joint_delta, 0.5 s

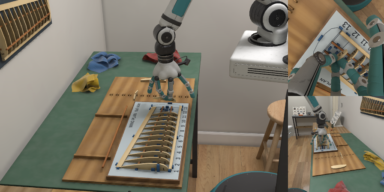R joints -35 24 126 3 32 -56, 391 243 86, -4 0 -100, 2 100 0, 2, tips 0 -8 146, 89 -29 145, 6 7 147, -6 7 147, -90 -29 145. Torso joints 717. Base. Camera -86 1622 840, 34 -82 -46, -93 -36 -5

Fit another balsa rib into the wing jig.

R472531499500472396498t500508496i501500500m494494495r506492494l500500500 B500500500
